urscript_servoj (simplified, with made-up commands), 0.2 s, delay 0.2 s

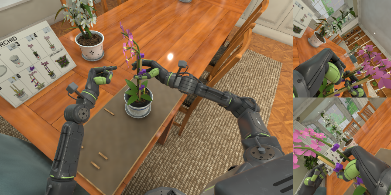R joints 46 56 -39 116 27 -36 128, 583 -175 1071, 51 85 -13, 85 -52 0, 41, tips 13 18 123, 23 77 125, 6 71 125, -10 43 56, -22 42 51. L joints 63 17 -50 78 92 -23 60, 615 -93 1105, -10 -99 8, -99 10 1, 0, tips 21 -44 80, 18 -47 124, 6 -44 74, -10 -40 66, -22 -38 60. Torso joints 340. Base. Camera 175 143 1573, 43 -42 -80, -63 -77 7
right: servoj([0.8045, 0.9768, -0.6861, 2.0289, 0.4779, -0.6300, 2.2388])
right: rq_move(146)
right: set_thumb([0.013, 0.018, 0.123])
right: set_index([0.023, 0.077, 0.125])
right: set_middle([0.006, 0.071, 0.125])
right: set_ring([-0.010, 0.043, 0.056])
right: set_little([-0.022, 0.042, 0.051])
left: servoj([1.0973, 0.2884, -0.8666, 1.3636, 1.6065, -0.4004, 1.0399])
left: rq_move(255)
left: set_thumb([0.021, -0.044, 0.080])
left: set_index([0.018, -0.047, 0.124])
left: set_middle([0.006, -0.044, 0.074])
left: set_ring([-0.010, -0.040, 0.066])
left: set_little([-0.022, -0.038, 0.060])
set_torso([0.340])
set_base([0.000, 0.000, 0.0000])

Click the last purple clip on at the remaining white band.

right: servoj([0.8087, 0.9794, -0.6854, 2.0326, 0.4804, -0.6325, 2.2371])
right: rq_move(186)
right: set_thumb([0.017, 0.034, 0.121])
right: set_index([0.023, 0.067, 0.124])
right: set_middle([0.006, 0.062, 0.123])
left: servoj([1.0969, 0.2894, -0.8670, 1.3652, 1.6059, -0.3998, 1.0408])
left: set_thumb([0.021, -0.045, 0.080])
left: set_index([0.017, -0.047, 0.125])
left: set_little([-0.022, -0.038, 0.061])
